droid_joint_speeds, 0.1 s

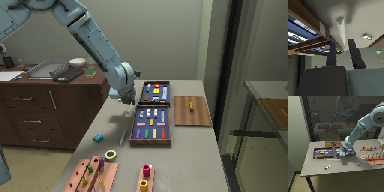R joints 5 55 -12 99 76 35 49, 657 -61 52, 41 29 -86, -57 82 1, 26. Torso joints 506. Camera 241 -637 486, 56 66 -50, 74 -67 -6

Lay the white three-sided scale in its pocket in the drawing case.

[0.02, 0.12, 0.13, 0.08, 0.39, -0.15, -0.34, 0.64, -0.001]
